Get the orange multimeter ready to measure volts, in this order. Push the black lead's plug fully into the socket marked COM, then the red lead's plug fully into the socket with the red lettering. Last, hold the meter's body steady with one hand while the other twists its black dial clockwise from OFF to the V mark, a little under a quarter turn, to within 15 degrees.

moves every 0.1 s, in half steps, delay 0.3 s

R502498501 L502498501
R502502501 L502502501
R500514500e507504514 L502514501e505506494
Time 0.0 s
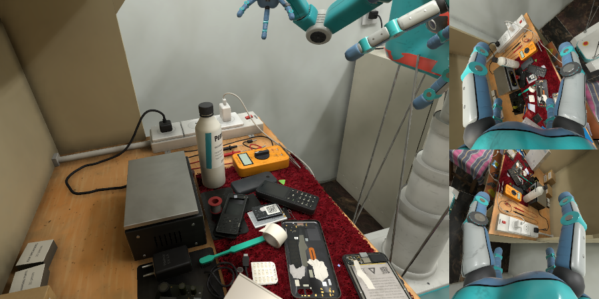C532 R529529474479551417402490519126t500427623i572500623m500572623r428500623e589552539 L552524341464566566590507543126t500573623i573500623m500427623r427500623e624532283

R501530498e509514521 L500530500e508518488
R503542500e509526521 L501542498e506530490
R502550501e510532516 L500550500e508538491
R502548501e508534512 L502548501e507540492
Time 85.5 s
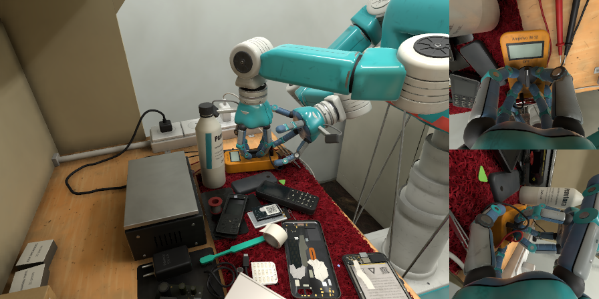C532 R521586394408532478461433563126t500452627i598500606m500596608r443500624e562586475 L513591393500600499431501572023t500524623i519500623m500488622r480500623e575539357

Lt500492497i488500495m500511495r514500494
Lt500491496i487500494m500512493r515500493
Lt500490496i485500494m500514493r516500493
Lt500489496i484500493m500515492r518500492
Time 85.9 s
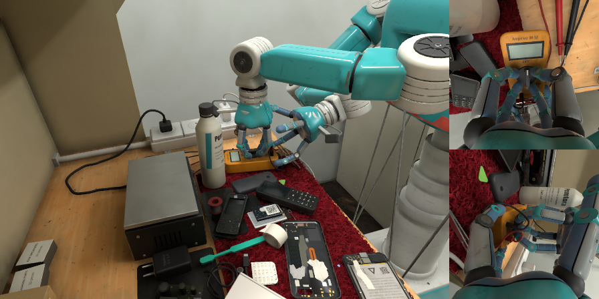C532 R521586394408532478461433563126t500453627i598500606m500596608r443500624e562586475 L513591393500600499431501572022t500524623i519500623m500488622r480500623e575539357

Lt500488495i483500492m500516491r519500491
Lt500487494i481500490m500517490r520500490
Lt500486494i480500490m500519489r521500489
Lt500485493i479500489m500520488r522500488
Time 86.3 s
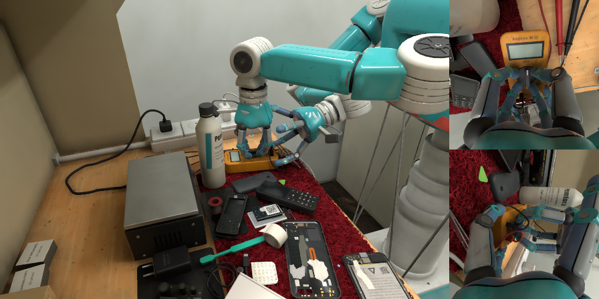C532 R521586394408532478461433563126t500453627i598500606m500596608r443500624e562586475 L513591393500600499431500572022t500524623i519500623m500488622r480500623e575539356

Lt500484493i478500488m500521487r524500487
Lt500483492i477500487m500522486r525500486
Li476500486m500523485r526500485
Lt500482491i474500485m500524484r527500484
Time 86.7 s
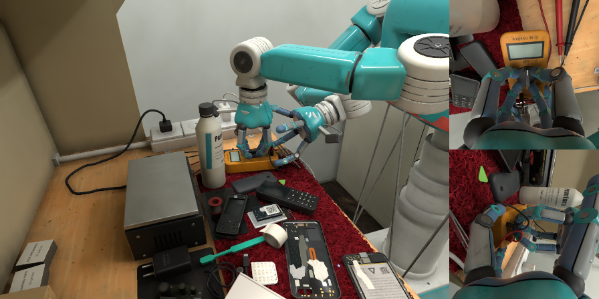C532 R521586394408532478461433563126t500452627i598500606m500596608r443500624e562586475 L513591393500600499431500572022t500524623i519500623m500488622r481500623e575539356

Lt500481490i473500484m500525483r528500483
Lt500480490i472500483m500526482r529500482
hold
hold
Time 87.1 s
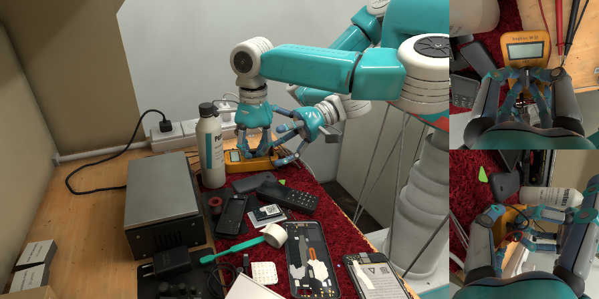C532 R521586394408532478461433563126t500452627i598500606m500596608r443500624e562586475 L513591393500600499431500572022t500524623i519500623m500488622r481500623e575539356

hold
hold
hold
hold
